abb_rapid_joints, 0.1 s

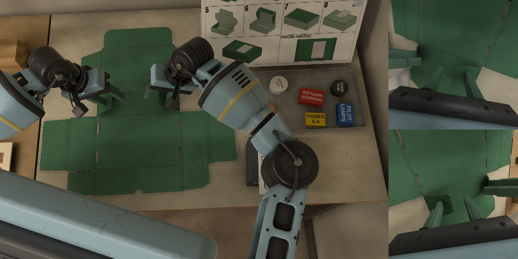R joints 122 25 -83 68 -73 78 -140, 636 -86 57, -1 45 -89, -2 89 45, 50. L joints 122 20 -82 68 -77 77 -132, 633 39 56, 2 -43 -90, -2 90 -44, 50. Torso joints 328. Base. Camera 213 -177 978, 33 0 -94, -4 -100 -1
T_ROB_R: MoveAbsJ [122.2,24.8,-83.3,67.6,-72.7,78.3,-139.8], vmax, fine, tool0;
T_ROB_R: g_MoveTo 49.9;
T_ROB_L: MoveAbsJ [121.5,19.6,-82.2,67.7,-77.2,76.7,-131.8], vmax, fine, tool0;
T_ROB_L: g_MoveTo 50.1;
Set_torso [327.6];
Set_base [0.0,0.0,0.0];

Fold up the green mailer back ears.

T_ROB_R: MoveAbsJ [125.5,25.4,-84.1,67.9,-73.4,82.5,-138.9], vmax, fine, tool0;
T_ROB_R: g_MoveTo 69.9;
T_ROB_L: MoveAbsJ [124.8,20.1,-82.8,67.5,-77.1,81.5,-131.1], vmax, fine, tool0;
T_ROB_L: g_MoveTo 70.1;
Set_base [-0.1,0.0,0.0];
